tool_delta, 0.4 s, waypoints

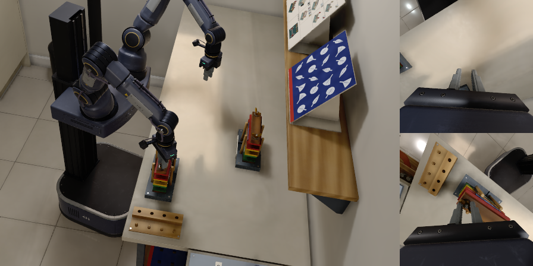R 25 1338 1091, 0 100 0, -55 0 83, 19. L 203 1293 1591, 0 100 0, 60 0 80, 24. Base. Camera 1535, 9 72 68, 99 -13 0

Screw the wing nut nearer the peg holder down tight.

R500500500500500524499 L500500500500500500500 B500500500
